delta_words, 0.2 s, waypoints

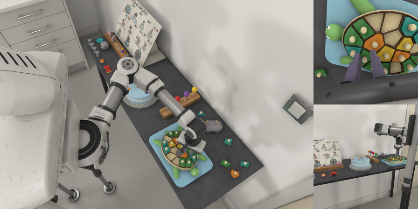R 151 964 393, 0 100 -1, -86 1 51, 19. Base. Camera 1828, 0 83 56, 100 0 0

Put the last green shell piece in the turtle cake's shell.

R right 52 up 2 near 8 ccw 11 open 10 B500500500
